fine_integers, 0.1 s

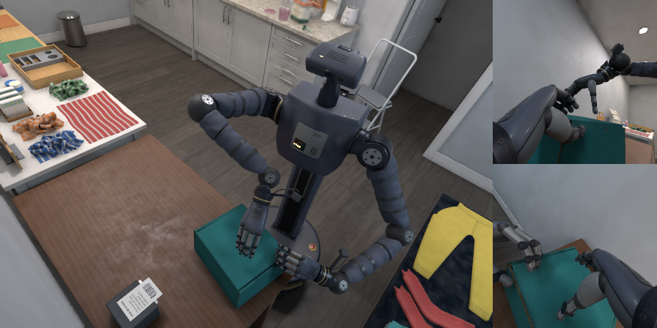R 505 26 187, 12 3 -99, 96 25 12, 96, tips 15 -13 123, 21 105 124, 4 106 125, -13 107 122, -28 104 102. L 454 116 156, -9 -99 -14, -62 17 -77, 35, tips 15 -22 124, 21 -72 125, 4 -72 126, -13 -73 122, -29 -74 110. Base. Camera 993 201 1057, -63 -32 -71, -55 83 11
50478,2640,18688,18699,24241,1510,9600,1546,-1262,12289,2118,10530,12401,409,10633,12504,-1268,10663,12182,-2785,10443,10210,45361,11596,15633,6042,-19688,16537,3513,1472,-2158,12446,2086,-7166,12524,415,-7176,12558,-1287,-7270,12176,-2885,-7363,10985,0,0,0

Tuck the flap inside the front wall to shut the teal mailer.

50322,2601,17763,18704,24259,1450,9600,1495,-1262,12318,2128,10533,12407,412,10650,12502,-1257,10559,12109,-2730,10359,10254,45457,11513,15537,6064,-19657,16486,3468,1364,-2172,12420,2083,-7172,12522,418,-7183,12555,-1288,-7263,12180,-3046,-7133,10997,-4,-1,2
